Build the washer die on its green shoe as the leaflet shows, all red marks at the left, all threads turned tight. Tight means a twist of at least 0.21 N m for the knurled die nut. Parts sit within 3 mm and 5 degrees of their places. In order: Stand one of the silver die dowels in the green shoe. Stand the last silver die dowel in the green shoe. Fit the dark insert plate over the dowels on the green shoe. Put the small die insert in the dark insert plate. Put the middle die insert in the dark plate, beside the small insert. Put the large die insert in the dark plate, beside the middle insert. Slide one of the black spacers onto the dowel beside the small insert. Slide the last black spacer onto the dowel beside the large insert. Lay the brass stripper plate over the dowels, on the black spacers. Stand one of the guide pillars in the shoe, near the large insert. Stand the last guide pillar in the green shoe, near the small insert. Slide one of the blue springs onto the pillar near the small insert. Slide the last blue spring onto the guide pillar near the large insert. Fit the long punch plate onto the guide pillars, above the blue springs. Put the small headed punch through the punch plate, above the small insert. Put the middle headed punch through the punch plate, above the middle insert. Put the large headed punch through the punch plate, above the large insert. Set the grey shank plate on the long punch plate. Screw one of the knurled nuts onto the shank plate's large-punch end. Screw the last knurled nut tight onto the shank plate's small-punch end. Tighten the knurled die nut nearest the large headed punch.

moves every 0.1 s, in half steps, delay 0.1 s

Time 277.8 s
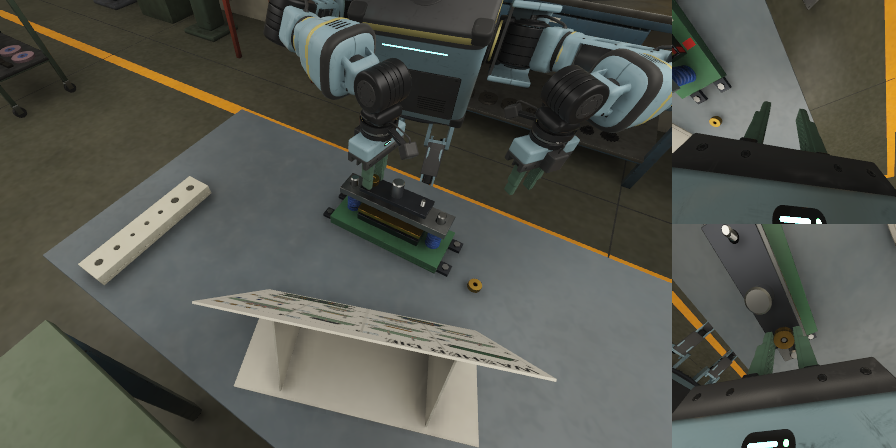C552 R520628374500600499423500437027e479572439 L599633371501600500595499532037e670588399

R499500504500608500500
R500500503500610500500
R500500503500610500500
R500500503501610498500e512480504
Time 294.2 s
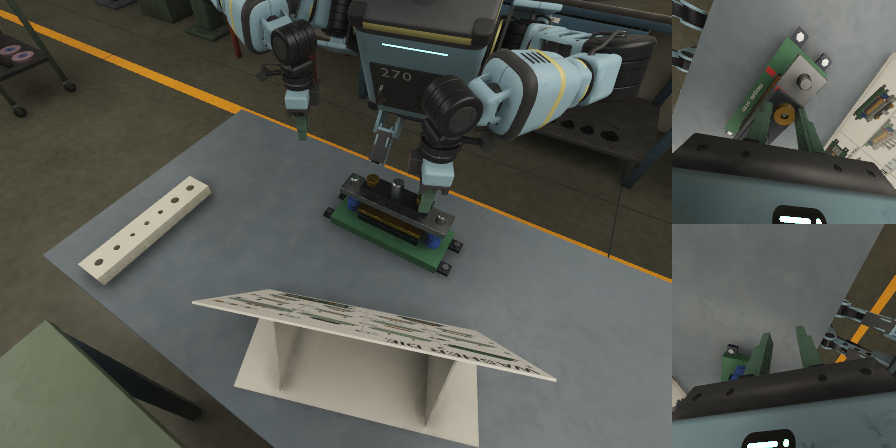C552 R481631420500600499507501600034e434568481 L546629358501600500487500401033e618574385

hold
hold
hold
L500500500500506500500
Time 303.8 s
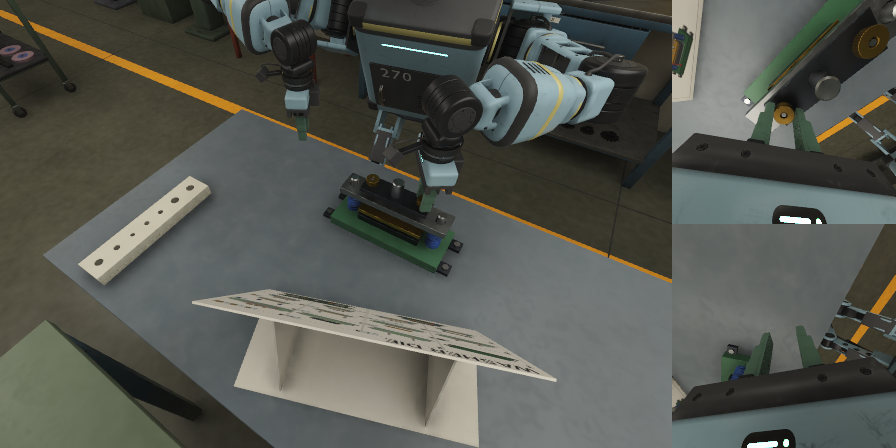C552 R481631420500600499507501600034e434568481 L546629358501600500509500600027e618583383

L500500500500604500500
L503500500500604500500
L503498500500604500500
L503498500500604500500e504500501
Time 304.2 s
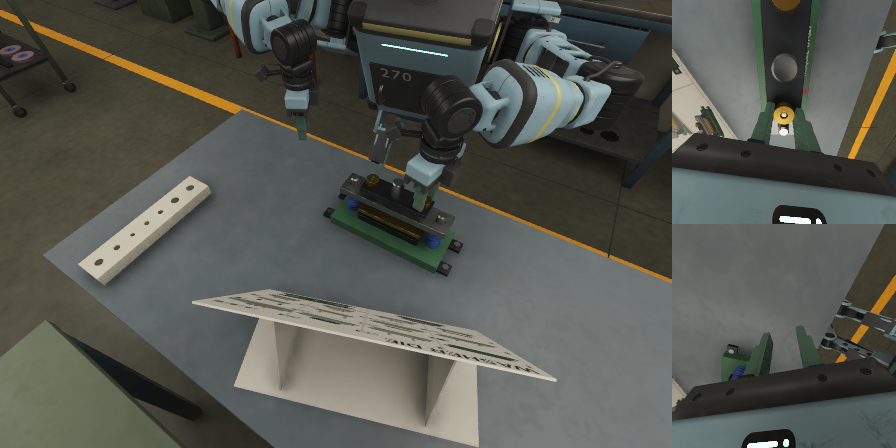C552 R480631420500600499507501600034e434568481 L546629358501600500578499563027e618585382

L501498498499604502500
L501498498499602502500
L503498500500602500500
L503498500500604500500
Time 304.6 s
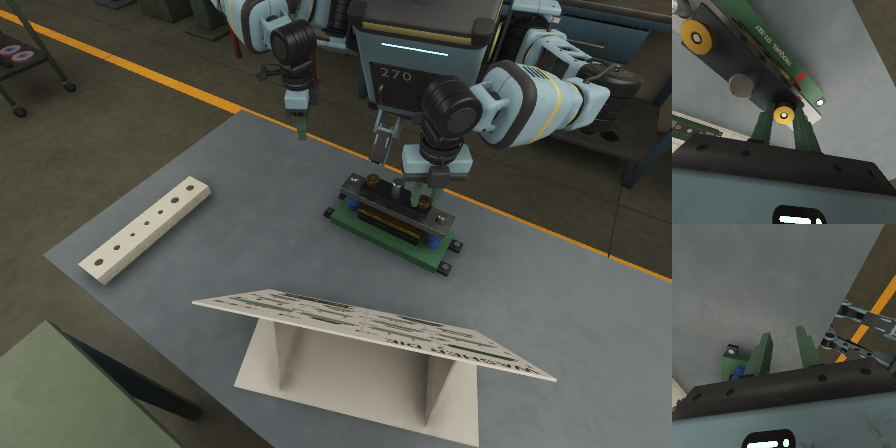C552 R480631420500600499507501600034e434568481 L546629358501600500599499489027e618586382

L503498500500604500500
L503498500500598500500
L503498500500560500500
L503498500500520500500
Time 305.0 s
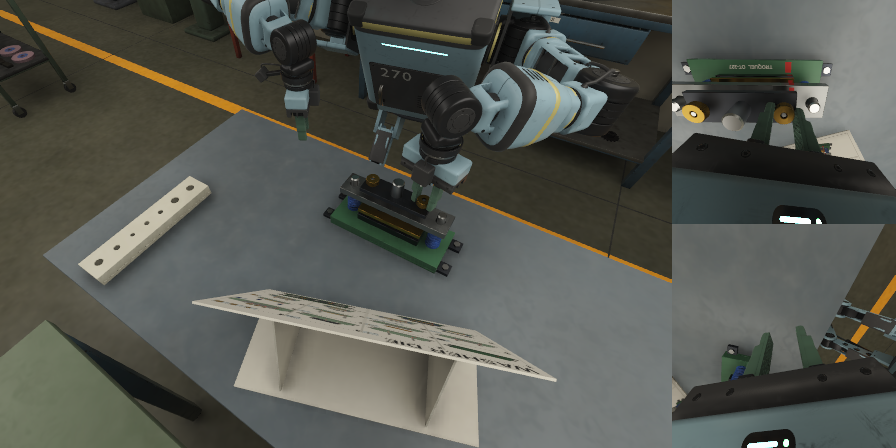C552 R480631420500600499507501600034e434568481 L546629358501600500563499423027e618588382

hold
hold
L503498500500498500510
L503498500500498500506
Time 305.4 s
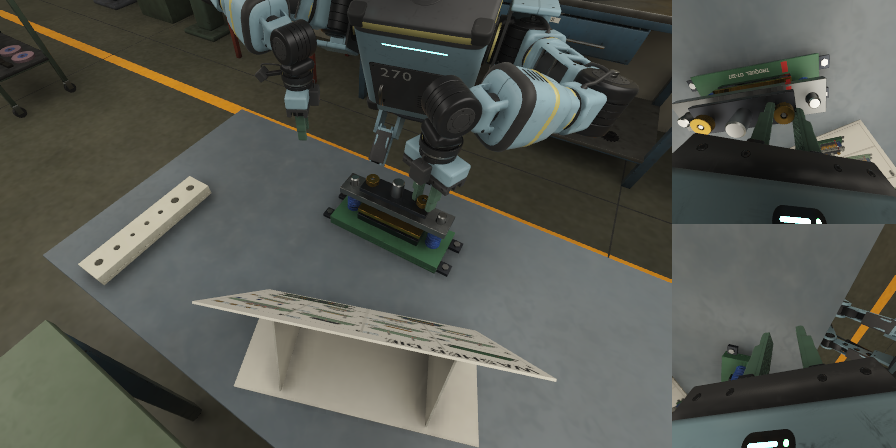C552 R480631420500600499507501600034e434568481 L546629358501600500556499417027e618588382

hold
hold
L497500500500498500500
L497502500500484500500e502492501
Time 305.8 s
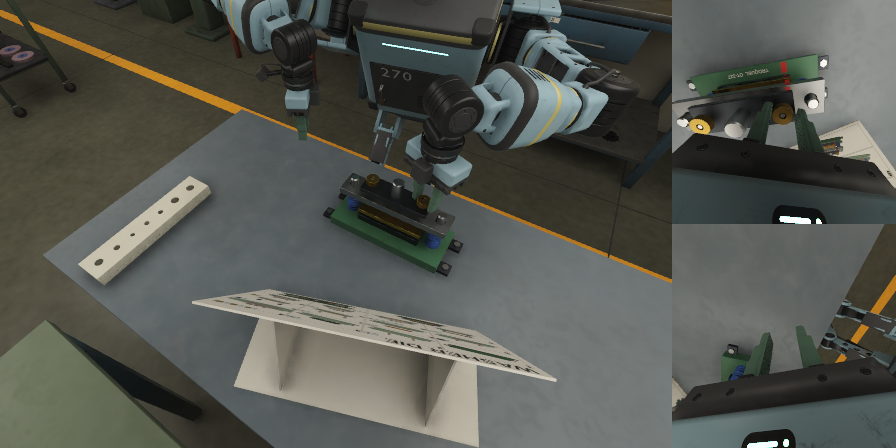C552 R481631420500600499507501600034e434568481 L546629358501600500557499418033e618588382

L500502500500466500500
L501500498500434500500
L500500500500406500500
L500500500500394500500
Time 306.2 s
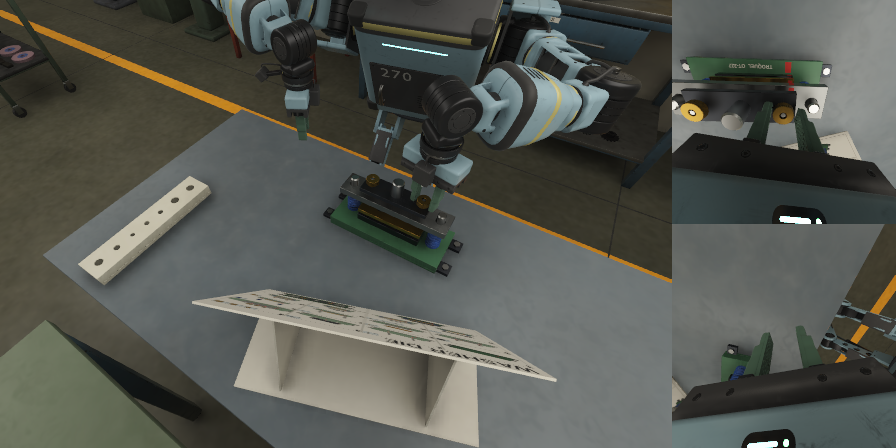C552 R481631420500600499507501600034e434568481 L546629358501600500577499437033e618587382

L500500500500390500500
L500500500500390500500
L500500500500392500500e503492503
L499500502500392500500
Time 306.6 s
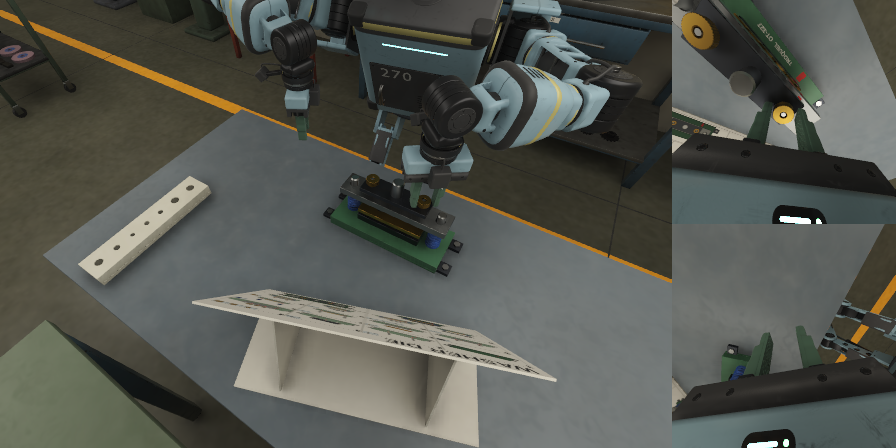C552 R481631420500600499507501600034e434568481 L546629358501600500599499514033e618586382

L500500500500390500500
L500502500500390500500e499490502
L500500500500390500500
L500498500500392500500
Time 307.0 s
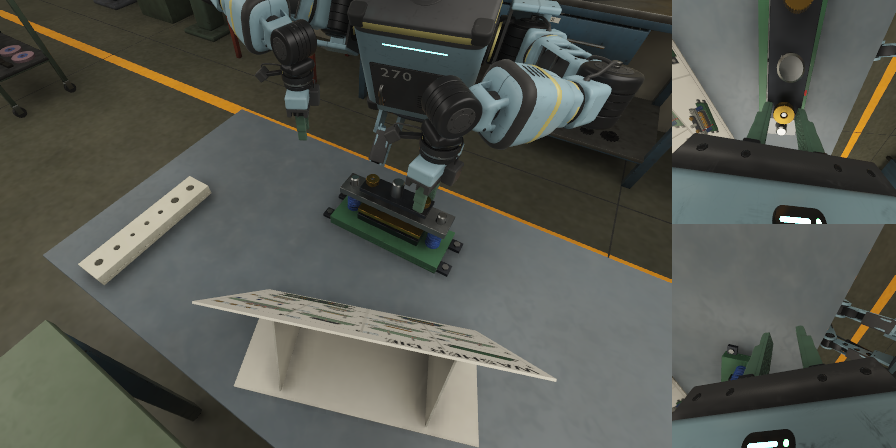C552 R481632420500600499507501600034e434568481 L546630358501600500556499583033e618584382

L500500500500392500500
L500500500500392500500
L500500500500390500500e503490503
L500500500500390500500
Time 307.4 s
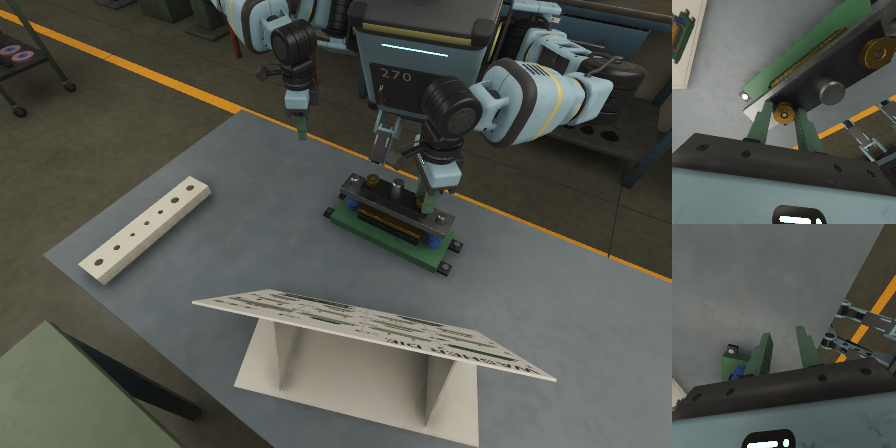C552 R481631420500600499507501600034e434568481 L546629358501600500477500597033e618583383

L500500500500390500500
L500500500500392500500
L500500500500392500500e502484504
L499500502500392500500
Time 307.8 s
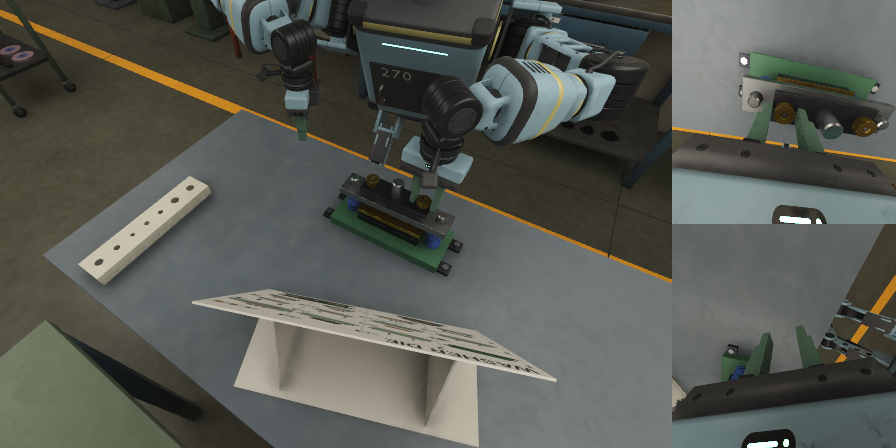C552 R481632420500600499507501600034e434568481 L546629358501600500412501548033e618581383

L499500502500390500500
L500500500500392500500
L501500498500392500500
L500500500500390500500
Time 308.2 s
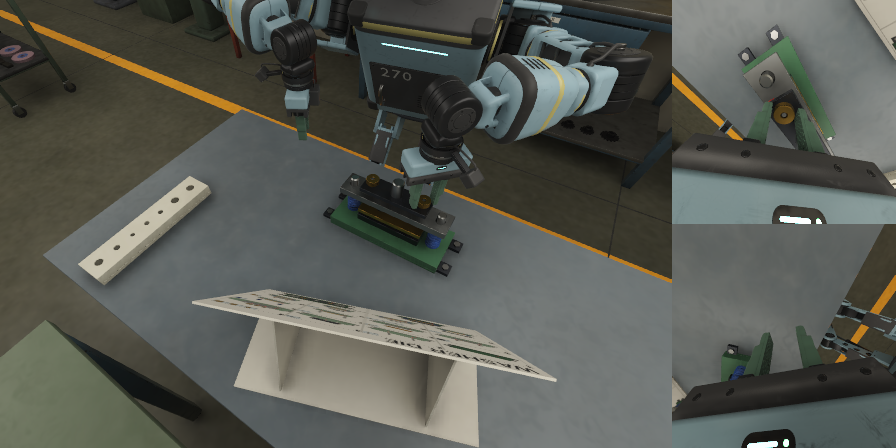C552 R481631420500600499507501600034e434568481 L546630358501600500405501468033e618578384

L499500502500390500500e496484505
L500500500500392500500
L500498500501398498500
L500498500502438501500
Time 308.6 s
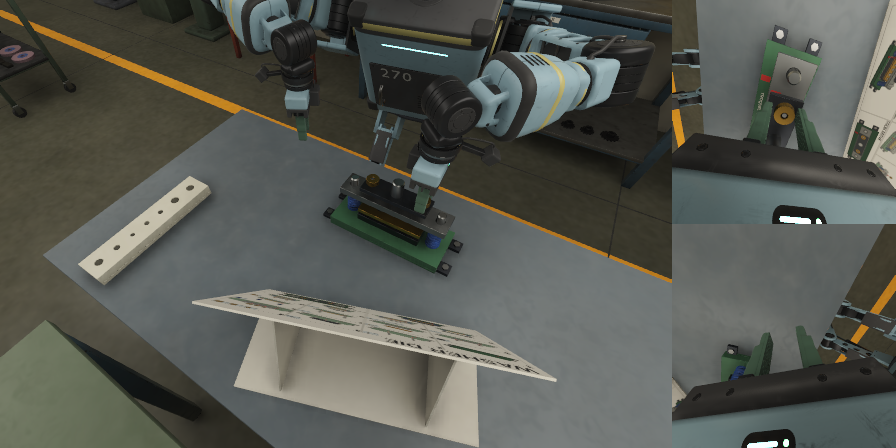C552 R480632420500600499507501600034e434568481 L546630358501600499460500408033e618575384

L500500500500478500500
hold
hold
L500500500500502500467
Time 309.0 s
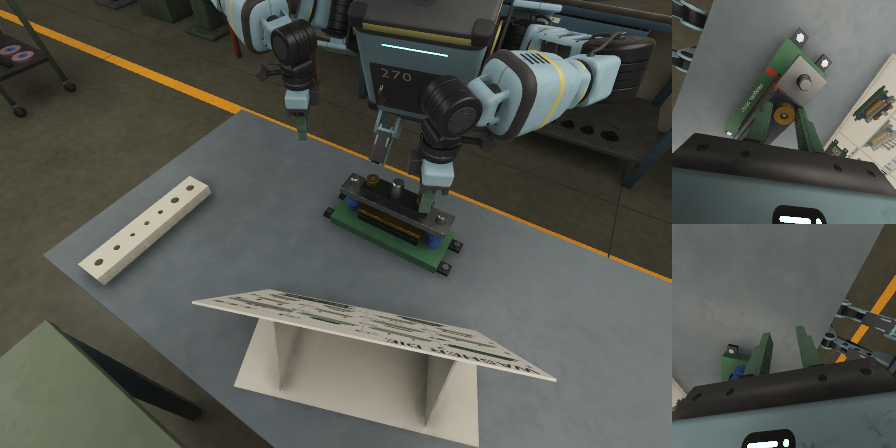C552 R481631420500600499507501600034e434568481 L546629358501600500488500401033e618574385

hold
hold
hold
L500500500500508500500
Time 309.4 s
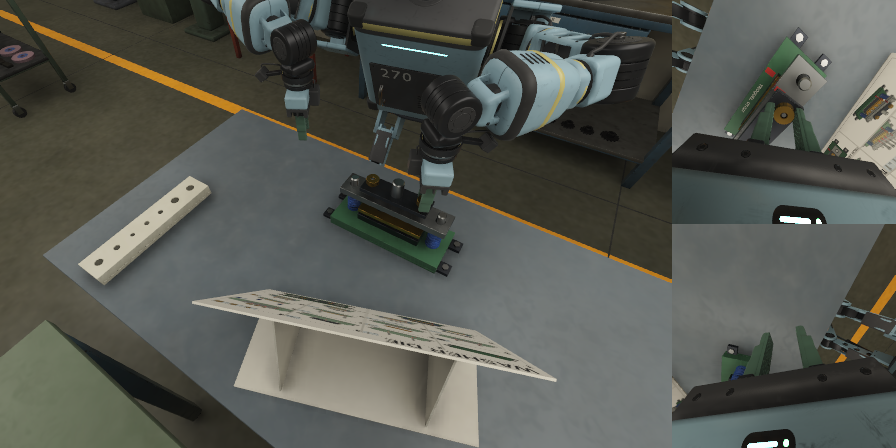C552 R480631420500600499507501600034e434568481 L546629358501600500487500401027e618574385

L500500500500544500500
L500500500500582500500
L500500500500600500500
L500500500500604500500e504508498
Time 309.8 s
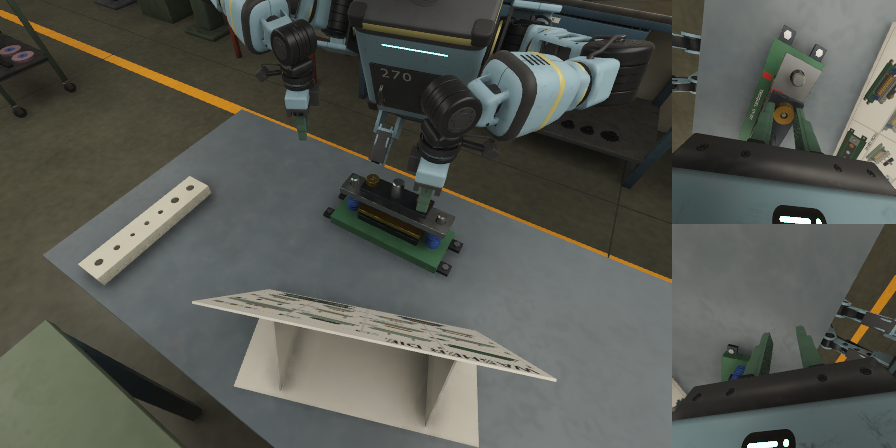C552 R481631420500600499507501600034e434568481 L546629358501600500456500410027e618576384

L500500500500604500500
L500500500500604500500
L500500500500604500500
L500500500500604500500
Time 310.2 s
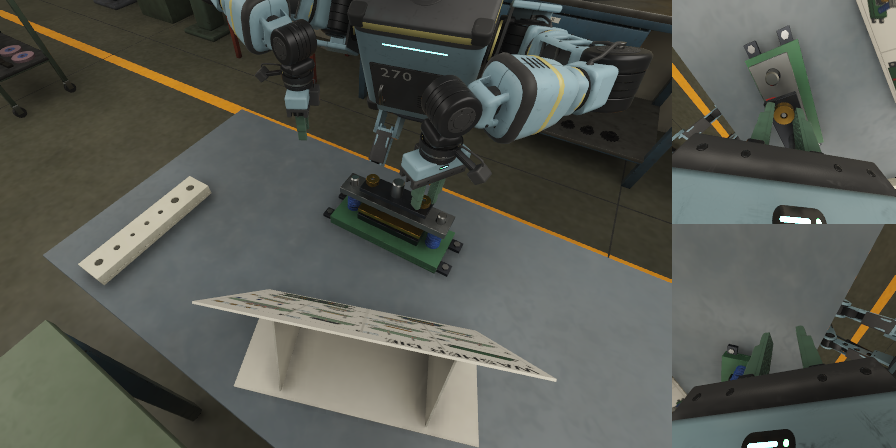C552 R481631420500600499507501600034e434568481 L546629358501600500405501469027e618578384

L502500501500602500500
L502500501500602500500e501506498
L502500501500604500500
L500500500500604500500
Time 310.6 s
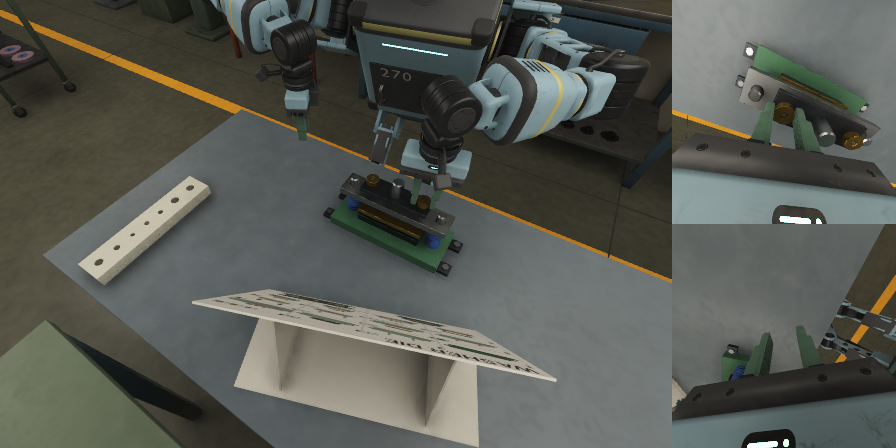C552 R480631420500600499507501600034e434568481 L546629358501600500411501545027e618581383

L500500500500604500500
L502500501500604500500
L502500501500604500500e498502499
L502500501500604500500
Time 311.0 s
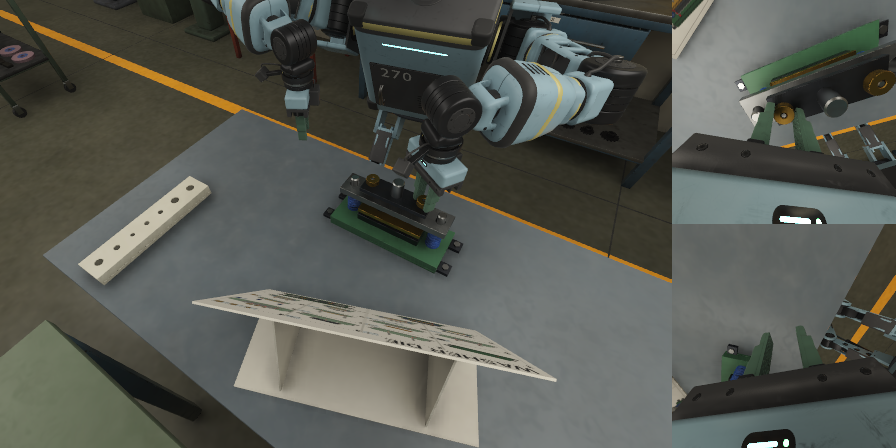C552 R481631420500600499507501600034e434568481 L546630358501600500460501592027e618583382

L503500500500604500500
L503500500500606500500
L501500498500604500500
L501500498500602500500
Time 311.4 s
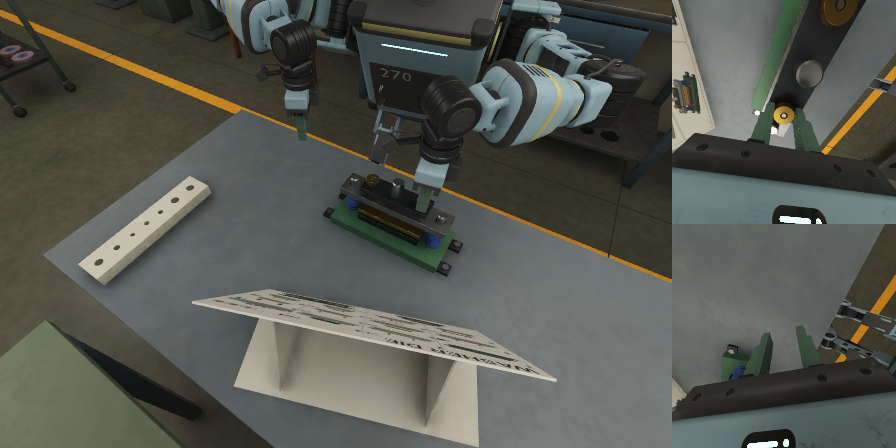C552 R480631420500600499507501600034e434568481 L546630358501600500547500588027e618584382

L503500500500604500500e504500501
L503500500500604500500
L501498498500604500500
L501498498500604500500
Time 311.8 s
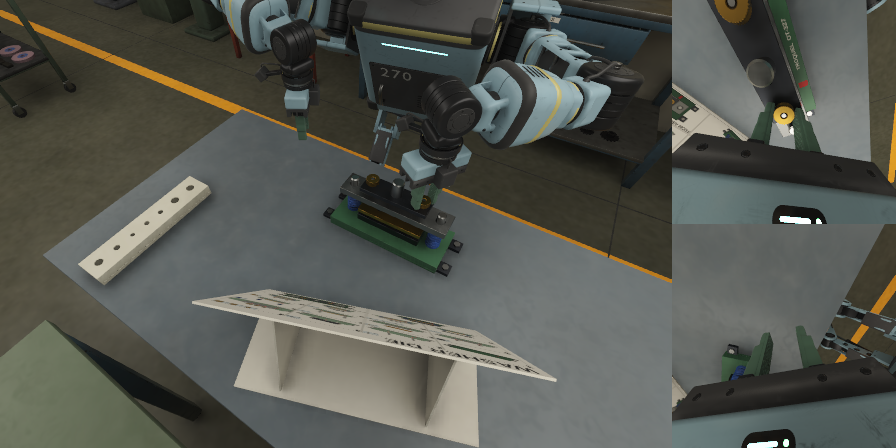C552 R480631420500600499507501600034e434568481 L546630358501600500596499528027e618585382

L501498498499604502500
L501498498499604502500
L503498500500602500500
L501498498500596500500
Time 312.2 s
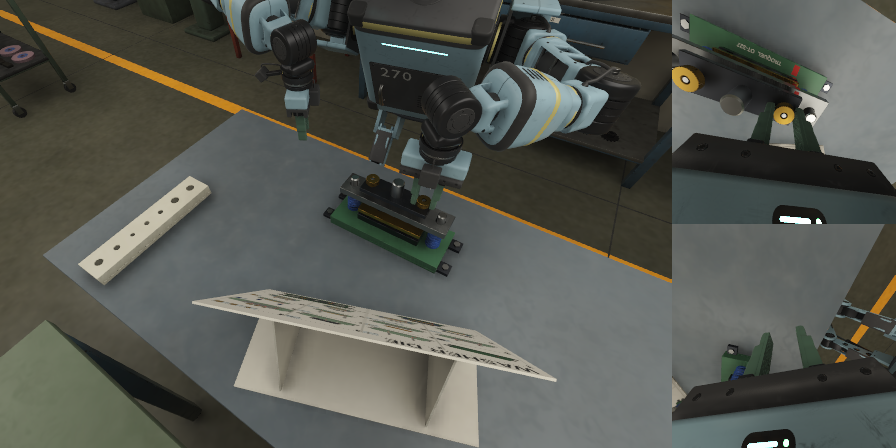C552 R480631420500600499507501600034e434568481 L546630358501600500588499452027e618587382

L501498498500560500500
L501498498500522500500
hold
hold
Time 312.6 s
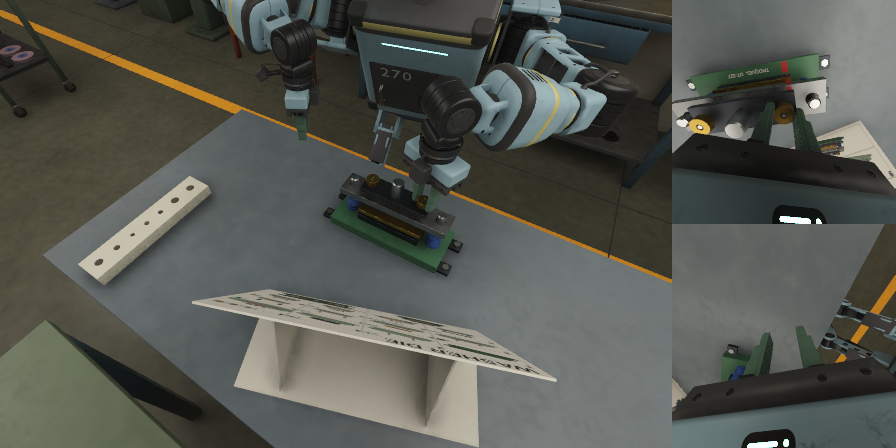C552 R480631420500600499507501600034e434568481 L546630358501600500556499417027e618588382

L503498500500498500510
L501498498500498500506
hold
L499500502
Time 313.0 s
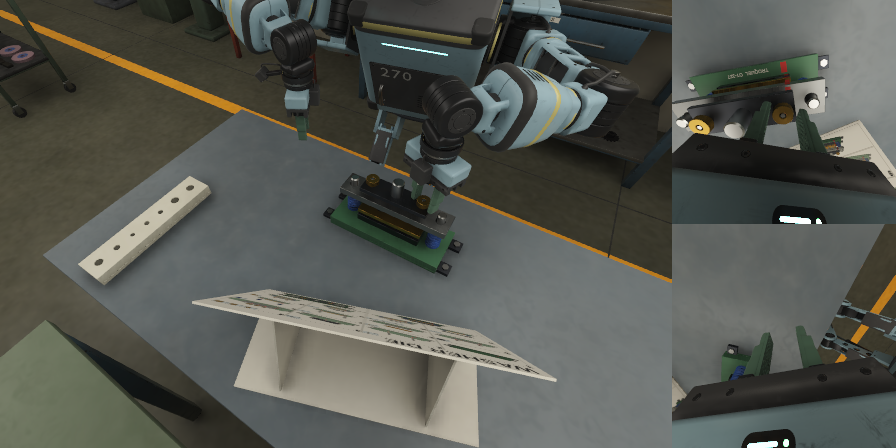C552 R481631420500600499507501600034e434568481 L546629358501600500556499417036e618588382

L499500502500498500500
L500502500500484500500e504490501
L500502500500464500500
L500500500500434500500
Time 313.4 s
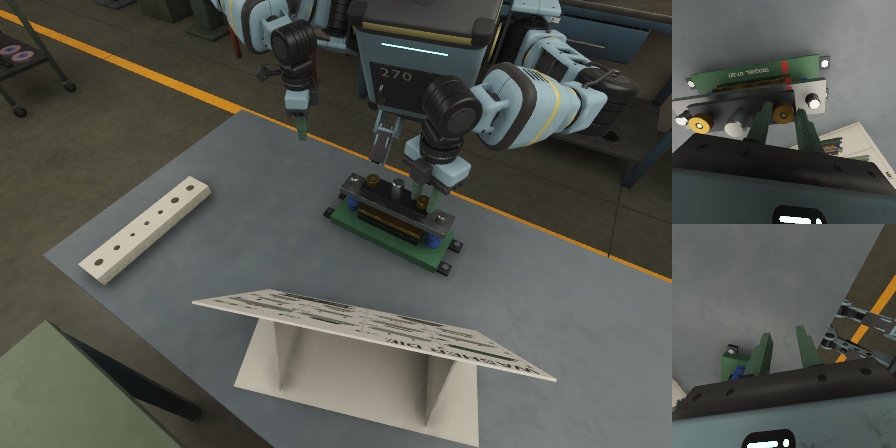C552 R481632420500600499507501600034e434568481 L546630358501600500560499420033e618587382

L500500500500406500500
L500502500500394500500
L500500500500390500500
L500498500500390500500
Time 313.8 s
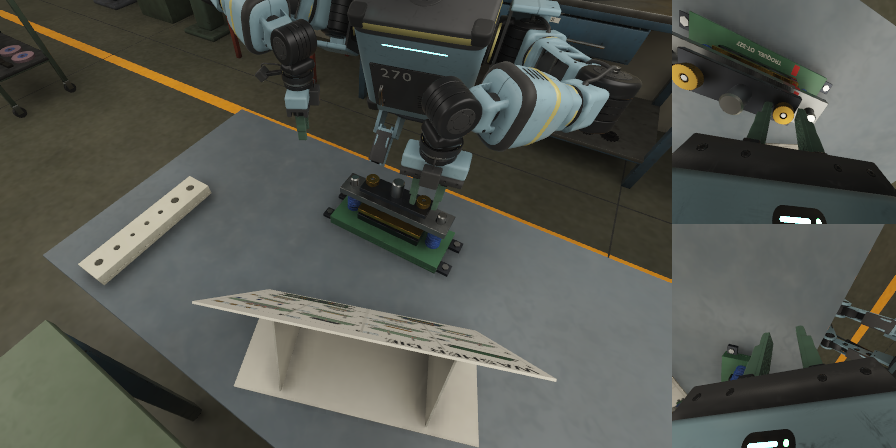C552 R481631420500600499507501600034e434568481 L546630358501600500596499472033e618586382

L500500500500392500500
L500500500500390500500
L500500500500390500500e505486504
L500500500500392500500
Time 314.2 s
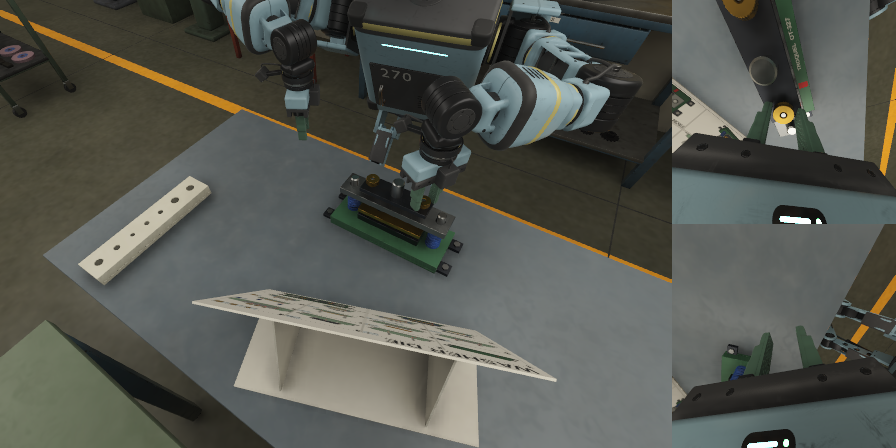C552 R481631420500600499507501600034e434568481 L546630358501600500585499553033e618586382

L500500500500392500500
L500502500500392500500
L500500500499390502500
L500500500500390500500
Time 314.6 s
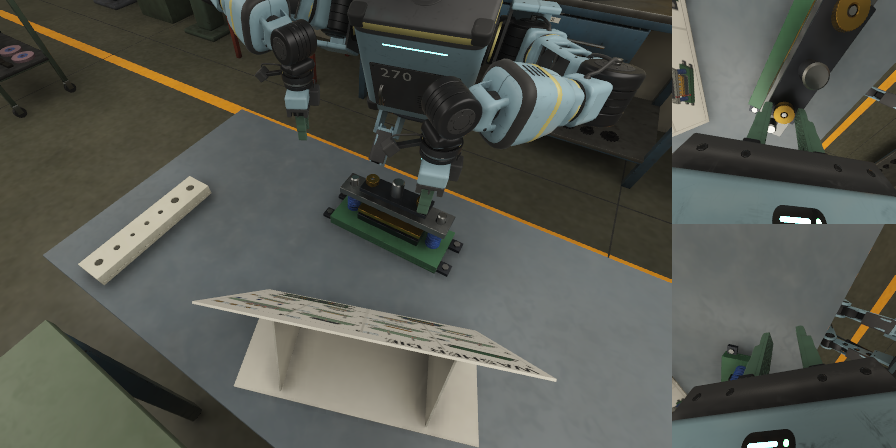C552 R481631420500600499507501600034e434568481 L546630358501600500519500598033e618583382

L500500500500392500500
L499500502500392500500e500488503
L500500500500390500500
L500498500500390500500
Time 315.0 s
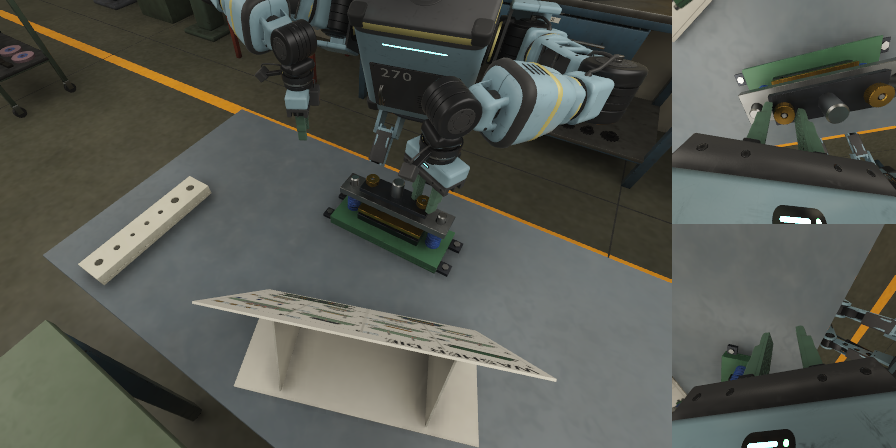C552 R481631420500600499507501600034e434568481 L546630358501600500440501580033e618582383

L500500500500390500500
L500500500500392500500
L500500500500390500500e499482504
L500500500500390500500
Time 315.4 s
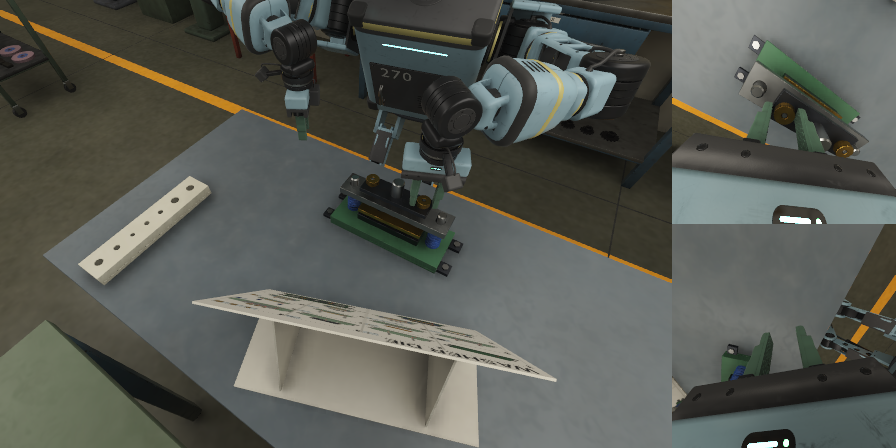C552 R481631420500600499507501600034e434568481 L546630358501600500400501509033e618580383

L499500502500390500500
L500500500500392500500
L500500500500392500500
L500500500500392500500
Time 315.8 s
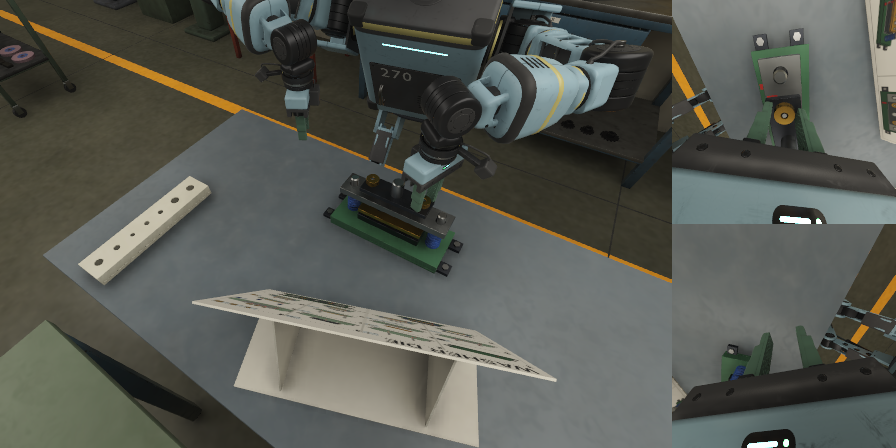C552 R481631420500600499507501600034e434568481 L546630358501600499427500432033e618577384

L500500500500398500500
L500500500500438500500
L500500500500478500500
L500500500
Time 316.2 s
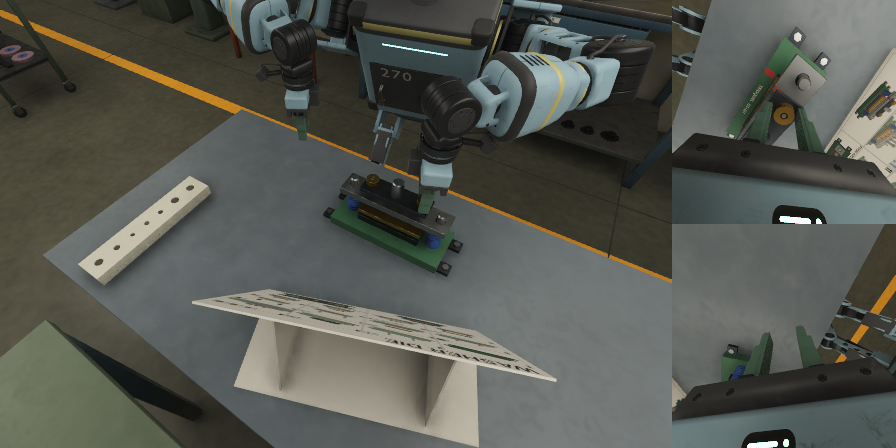C552 R481631420500600499507501600034e434568481 L546630358501600499486500401033e618575384

hold
L500500500500502500467
hold
hold
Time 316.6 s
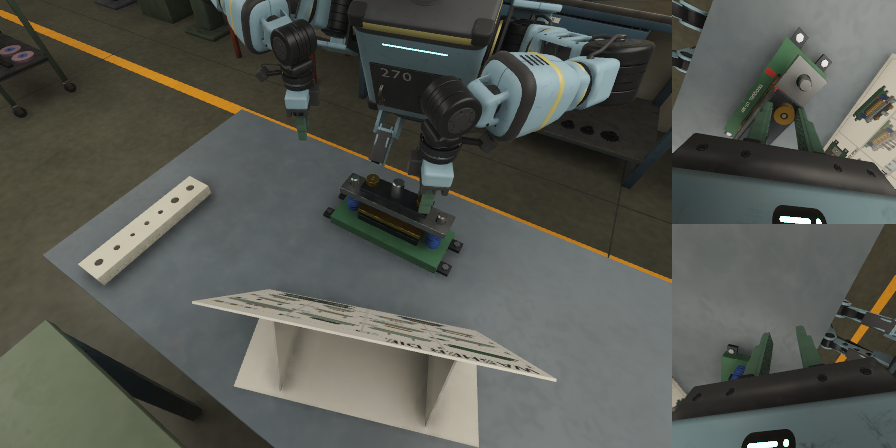C552 R481631420500600499507501600034e434568481 L546630358501600499488500401027e618575384

hold
L499500502502508501500
L500500500500544500500
L500500500500584500500e501506498
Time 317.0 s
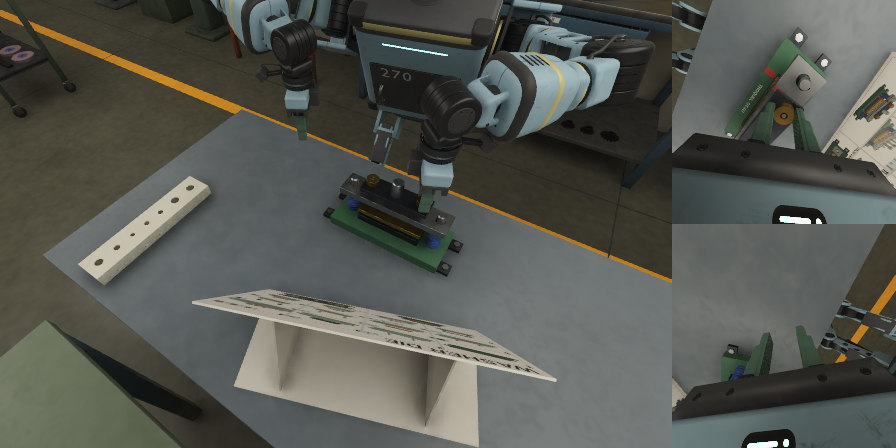C552 R481631420500600499507501600034e434568481 L546630358501600500485500401026e618575384

L500500500500600500500
L500500500500604500500
L500500500500604500500
L500500500500604500500
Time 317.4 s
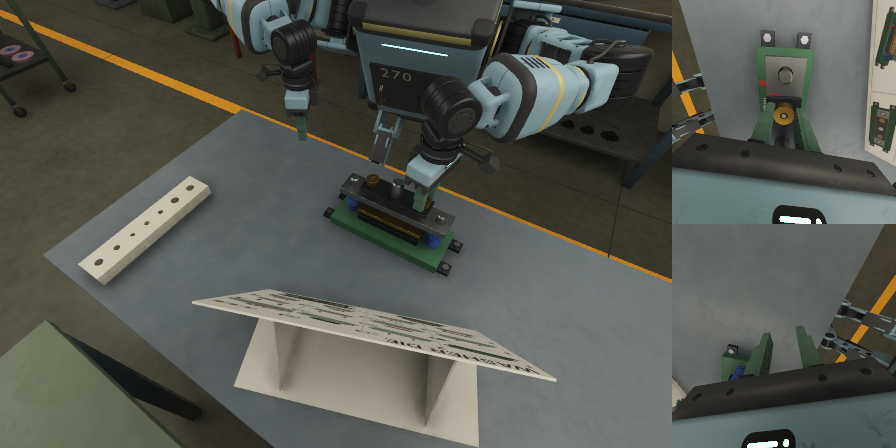C552 R480631420500600499507501600034e434568481 L546630358501600500424500435026e618578384

L500500500500604500500e503504500
L502500501500604500500
L502500501500604500500
L502500501500606500500
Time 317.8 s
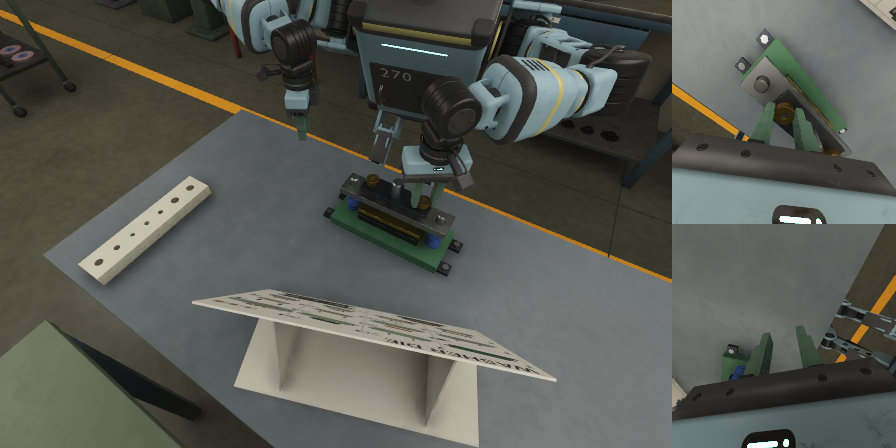C552 R480631420500600499507501600034e434568481 L546630358501600500400501508026e618579383

L502500501500604500500
L502500501500602500500
L502498501500604500500
L502498501500606500500e500500500
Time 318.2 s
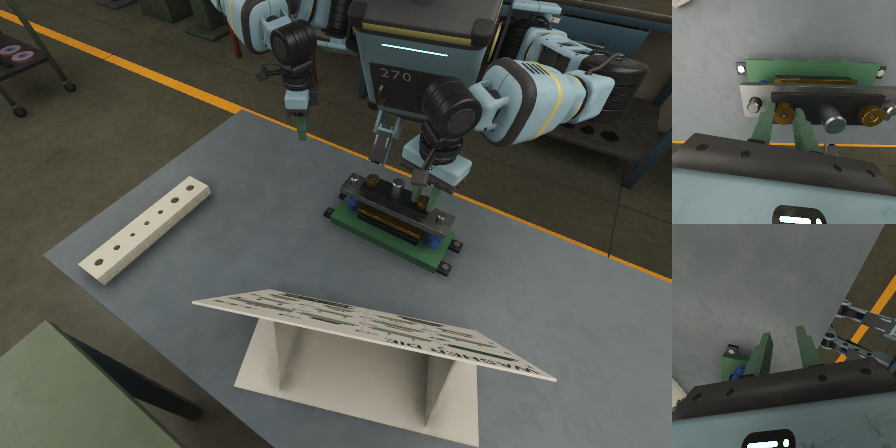C552 R480631420500600499507501600034e434568481 L546630358501600500436501577026e618582383

L503498500500606500500
L503498500500604500500
L503498500500604500500
L503498500500604500500
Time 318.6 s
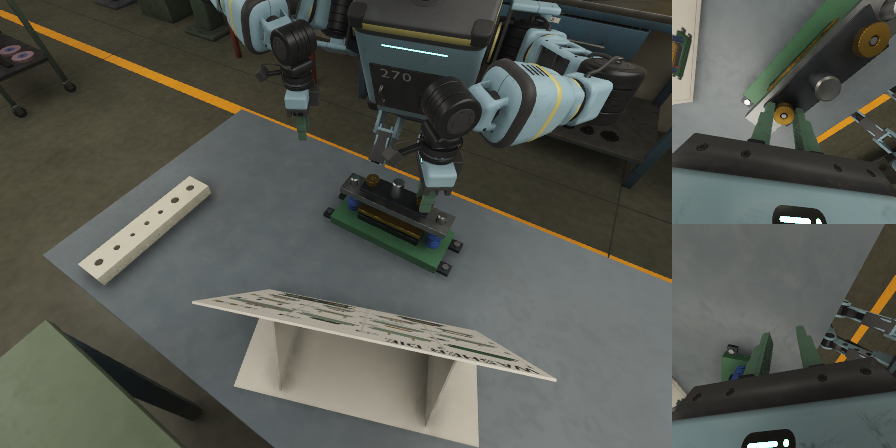C552 R480631420500600499507501600034e434568481 L546630358501600500511500599026e618583382

L503498500500604500500
L503498500500604500500
L503498500500606500500e504500501
L503498500499606502500
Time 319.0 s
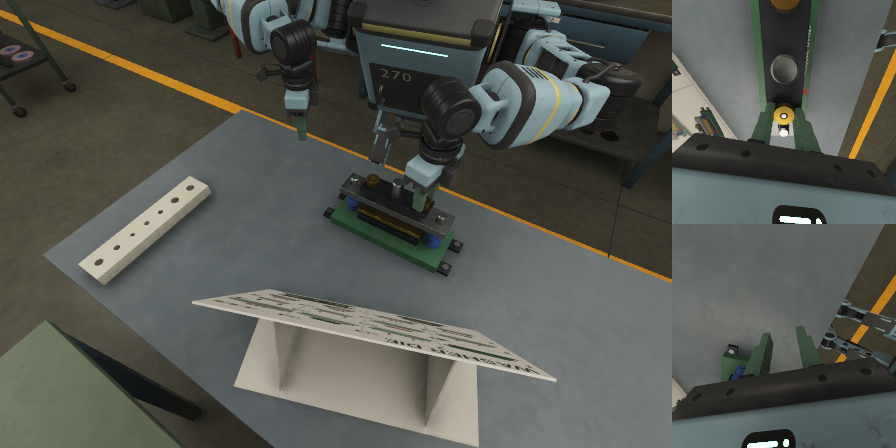C552 R480631420500600499507501600034e434568481 L546630358501600500578499563026e618586382

L501498498500606500500
L501498498500600500500
L502498501500564500500
hold
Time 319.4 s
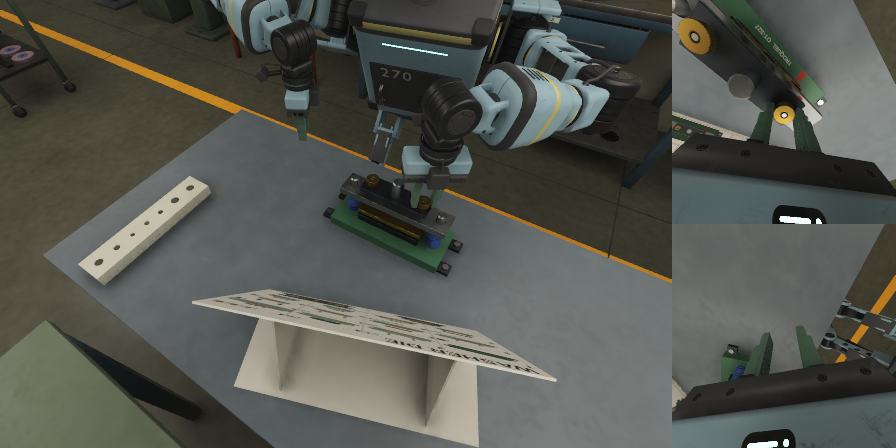C552 R480632420500600499507501600034e434568481 L546630358501600500599499490027e618586382

hold
hold
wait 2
L502500501498522499500
L502500501498540499500
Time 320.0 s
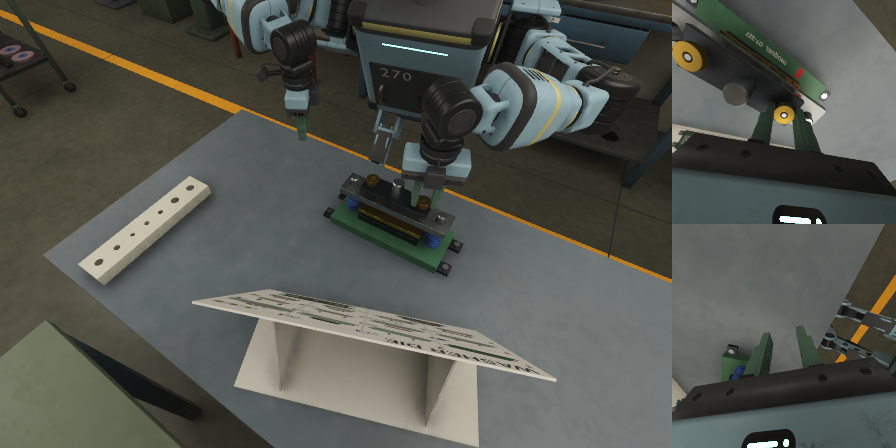C552 R480631420500600499507501600034e434568481 L546630358501600500598499480026e618587382

L502500501500532500500
hold
hold
hold
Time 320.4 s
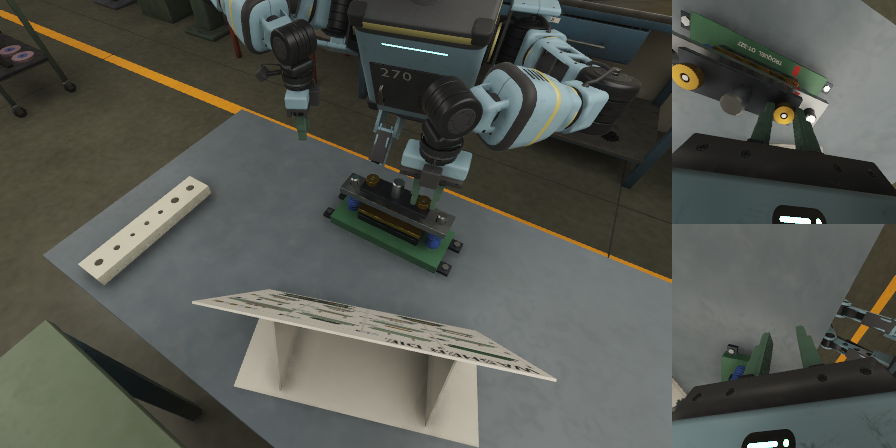C552 R480631420500600499507501600034e434568481 L546630358501600500593499462027e618587382

L501500498500522500500
L501500498500540500500
L503500500500530500500
hold
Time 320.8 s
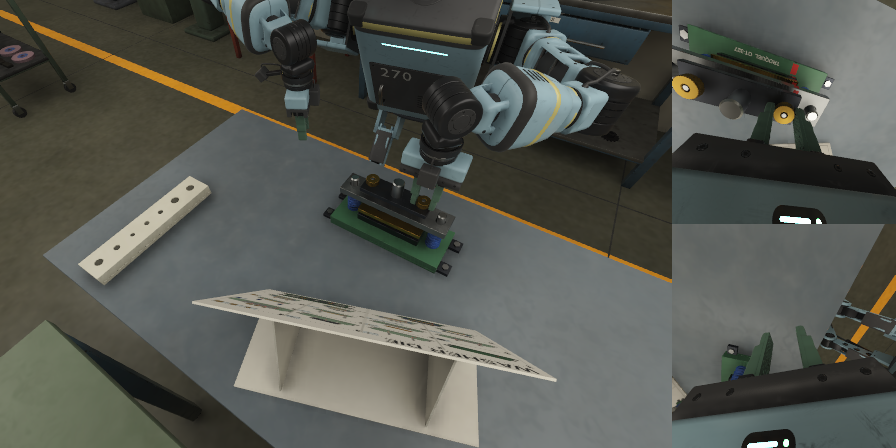C552 R480631420500600499507501600034e434568481 L546630358500600500586500449027e618587382

hold
L503500500498500499510
L503500500498500499506
L500498500
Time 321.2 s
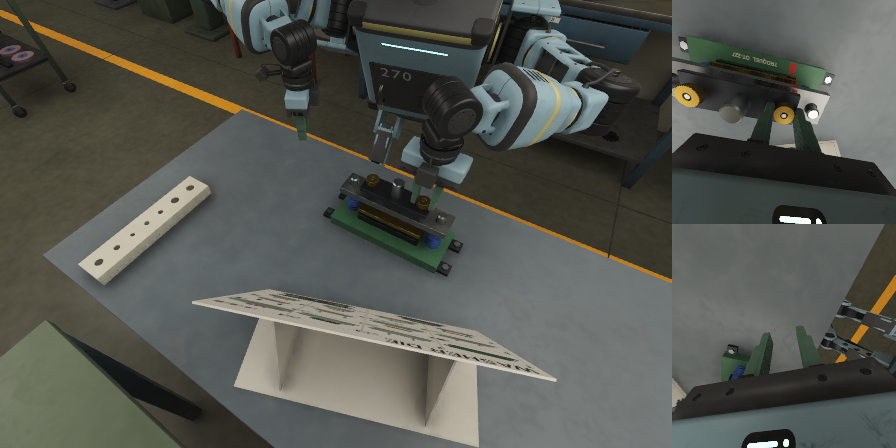C552 R480631420500600499507501600034e434568481 L546630358501600500583499445034e618588382

hold
hold
L500492500
L500482500500498500500
